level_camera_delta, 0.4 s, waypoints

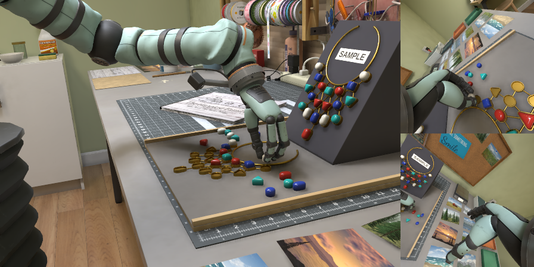R 23 -39 451, 0 100 0, 100 0 -10, 81, tips 13 -10 103, 18 89 104, 3 90 105. L 91 246 640, 0 100 0, -58 0 81, 8, tips 12 -29 105, 18 -50 105, 3 -50 105. Camera 286, -2 30 95, 100 7 0

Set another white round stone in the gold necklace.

R500500500 L498512501500500499492t499495499i500502499m501503499
